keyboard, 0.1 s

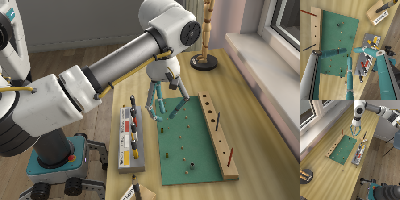R 6 480 489, -1 100 0, -97 -1 25, 24, tips 0 -18 199, 16 9 199, -16 9 200. Base. Camera 1411, -5 65 76, 100 8 0

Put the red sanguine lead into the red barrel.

> d21 f5 s9 x1
